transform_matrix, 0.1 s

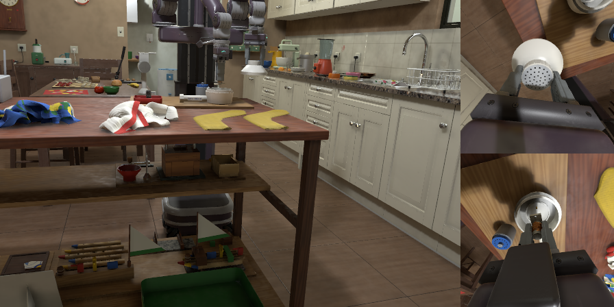R 556 14 977, -1 -1 -100, 100 0 -1, 21. L 443 192 1042, 1 0 -100, -51 -86 0, 57. Base. Camera 2162 -284 1091, -94 21 -26, 21 98 4
right matrix: 0.000 1.000 -0.011 0.556 1.000 0.000 -0.007 0.014 -0.007 -0.011 -1.000 0.977; gripper: 0.021
left matrix: 0.860 -0.510 0.005 0.443 -0.510 -0.860 -0.002 0.192 0.005 -0.001 -1.000 1.042; gripper: 0.057
base: 0.000 0.000 0.000

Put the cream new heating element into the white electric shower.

right matrix: 0.007 1.000 -0.005 0.558 1.000 -0.007 -0.003 0.016 -0.003 -0.005 -1.000 0.974; gripper: 0.000
left matrix: 0.860 -0.510 0.005 0.443 -0.510 -0.860 -0.001 0.192 0.005 -0.002 -1.000 1.042; gripper: 0.047
